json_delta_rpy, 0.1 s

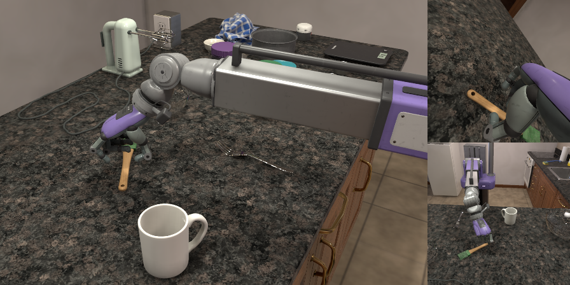R 865 190 38, 0 0 -100, 82 57 0, 28, tips 15 15 107, 16 80 107, 6 36 87, -9 31 78, -18 32 70. Camera 333 738 555, 42 -74 -53, -87 -50 1

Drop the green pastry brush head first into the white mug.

{"arm": {"position": {"x": -1.1, "y": -0.6, "z": -9.8}, "grip": 0.21, "thumb": {"thumb_x": 1.0, "thumb_y": 3.0, "thumb_z": -2.0}, "index": {"index_x": 0.0, "index_y": -4.0, "index_z": 0.0}}}
